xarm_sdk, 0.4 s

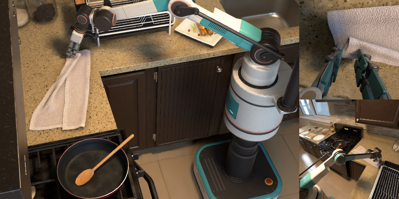R 850 -440 966, 32 -16 -94, 45 89 0, 33. Camera 892 1272 2446, -17 -65 -74, -97 25 1
arm.set_servo_cartesian([849.8, -440.0, 965.7, -180.0, 20.8, 153.0])
arm.set_gripper_position(237)

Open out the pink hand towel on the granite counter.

arm.set_servo_cartesian([850.8, -438.0, 956.7, -180.0, 20.7, 153.0])
arm.set_gripper_position(159)
